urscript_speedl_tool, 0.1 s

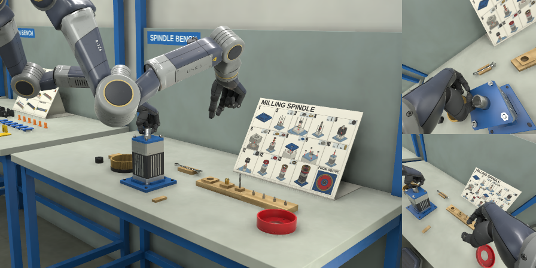R 43 230 1283, -29 94 17, 49 -1 87, 12, tips 15 28 125, 15 66 125, 6 44 74, -10 40 66, -21 39 60. L -177 372 1607, 1 100 0, -58 1 -81, 0, tips 18 -35 106, 18 -57 108, 6 -44 74, -10 -40 66, -21 -39 59. Base. Camera 1382, 0 22 98, 100 -1 0

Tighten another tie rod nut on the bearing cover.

speedl(in_tool([0.004, 0.002, 0.000, 0.00, 0.00, 0.00]), a=5) # right
rq_move(226) # right
set_thumb([0.000, 0.000, 0.000]) # right
set_index([0.000, 0.000, 0.000]) # right
set_middle([0.000, 0.000, 0.000]) # right
set_ring([0.000, 0.000, 0.000]) # right
set_little([0.000, 0.000, 0.000]) # right
speedl(in_tool([-0.002, 0.007, -0.004, -0.02, 0.00, 0.46]), a=5) # left
rq_move(255) # left
set_thumb([-0.001, 0.026, 0.007]) # left
set_index([-0.008, -0.016, 0.003]) # left
set_middle([0.000, 0.000, 0.000]) # left
set_ring([0.000, 0.000, 0.000]) # left
set_little([0.000, 0.000, 0.000]) # left
set_base([0.000, 0.000, 0.00])
